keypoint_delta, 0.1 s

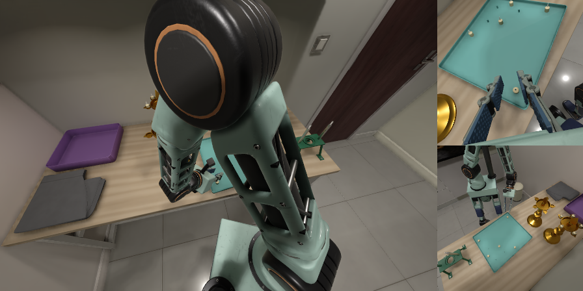R -12 596 314, 39 75 54, 82 -1 -57, 32. Base. Camera 1504, 0 78 62, 100 0 0

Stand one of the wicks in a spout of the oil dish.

R503543489494486517498486523
